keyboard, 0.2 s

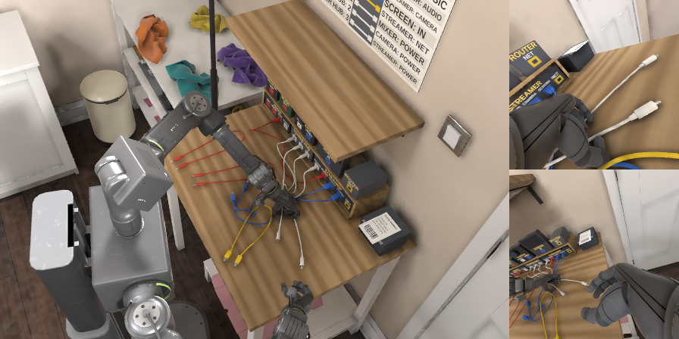R 145 1204 563, -40 47 79, 89 41 21, 23, tips 12 22 105, 20 57 105, 5 57 106, -8 34 56, -18 33 50. L 161 1396 898, -1 98 -17, -100 0 6, 16, tips 14 -19 90, 14 -58 91, 5 -37 62, -8 -34 55, -18 -32 49. Base. Camera 1395, 3 78 62, 100 -4 0

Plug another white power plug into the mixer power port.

R> x1 L> r8 z11 thumb -1 7 1 index -2 -10 1
